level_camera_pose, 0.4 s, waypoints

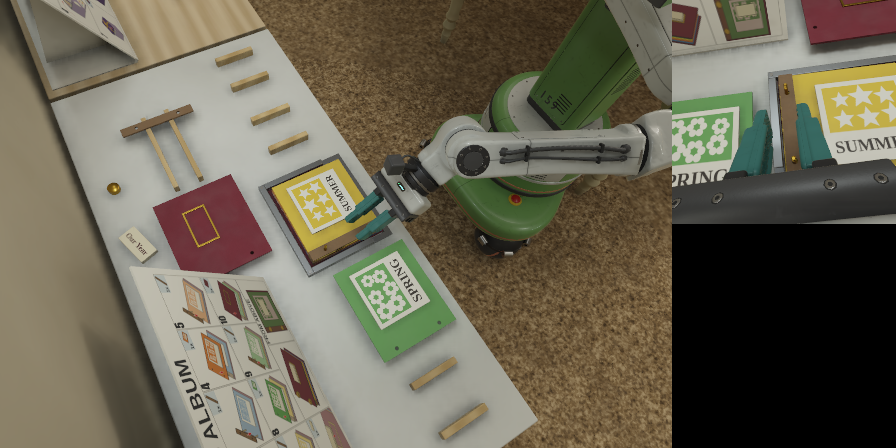R 85 699 330, -68 62 -38, -52 -5 85, 27. Base. Camera 773, 6 90 43, 100 -6 0
R521675332432562462448495585027 B500500500

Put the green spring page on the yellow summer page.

R536675332419540458443461573012
